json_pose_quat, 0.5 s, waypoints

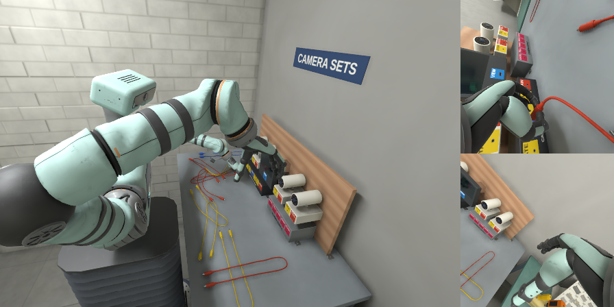R 362 -295 499, 0 0 -100, 100 0 0, 81, tips 13 -10 103, 18 89 104, 3 90 105. L 526 318 69, 37 21 -91, -47 88 1, 1, tips 15 -29 90, 16 -49 90, 6 -38 53. Base. Camera 181 -668 779, 25 84 -48, 96 -26 5
{"right": {"position": [0.362, -0.295, 0.499], "rotation": [0.001, 0.708, 0.706, 0.000], "gripper": 0.081, "thumb": [0.013, -0.010, 0.103], "index": [0.018, 0.089, 0.104], "middle": [0.003, 0.090, 0.105]}, "left": {"position": [0.526, 0.318, 0.069], "rotation": [0.208, -0.235, 0.948, 0.057], "gripper": 0.001, "thumb": [0.015, -0.029, 0.090], "index": [0.016, -0.049, 0.090], "middle": [0.006, -0.038, 0.053]}, "base": [0.000, 0.000, 0.000]}

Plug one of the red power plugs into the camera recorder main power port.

{"right": {"position": [0.362, -0.296, 0.498]}, "left": {"position": [0.582, 0.217, 0.058], "rotation": [0.201, -0.070, 0.977, 0.018], "gripper": 0.000, "thumb": [0.017, -0.044, 0.082], "index": [0.019, -0.034, 0.081]}}
